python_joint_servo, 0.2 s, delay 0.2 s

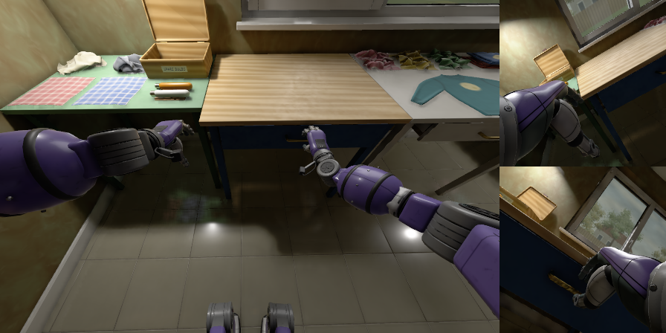R joints 75 40 -74 70 -58 -34 127, 700 -235 721, 72 2 -70, 70 2 72, 33, tips 15 23 124, 21 70 125, 4 71 125, -12 72 121. L joints 97 65 -83 129 20 -62 84, 533 187 852, 29 -10 -95, -96 -3 -29, 90, tips 15 6 124, 21 -99 125, 4 -99 125, -12 -99 122. Torso joints 343. Base. Head 0 53. Camera 184 0 1215, 61 0 -79, 0 -100 0
right.servo_j([1.304, 0.691, -1.284, 1.221, -1.007, -0.600, 2.214])
right.gripper.move(0.033)
right.move_thumb(0.015, 0.023, 0.124)
right.move_index(0.021, 0.070, 0.125)
right.move_middle(0.004, 0.071, 0.125)
right.move_ring(-0.012, 0.072, 0.121)
left.servo_j([1.693, 1.135, -1.445, 2.244, 0.342, -1.081, 1.458])
left.gripper.move(0.090)
left.move_thumb(0.015, 0.006, 0.124)
left.move_index(0.021, -0.099, 0.125)
left.move_middle(0.004, -0.099, 0.125)
left.move_ring(-0.012, -0.099, 0.122)
torso.move(0.343)
base.move(0.000, 0.000, 0.000)
head.move(0.000, 0.919)

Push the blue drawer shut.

right.servo_j([1.364, 0.885, -1.324, 1.579, -0.551, -0.650, 1.853])
right.gripper.move(0.081)
right.move_thumb(0.015, -0.003, 0.124)
right.move_index(0.021, 0.095, 0.126)
right.move_middle(0.004, 0.097, 0.125)
right.move_ring(-0.012, 0.096, 0.122)
left.move_ring(-0.012, -0.100, 0.122)
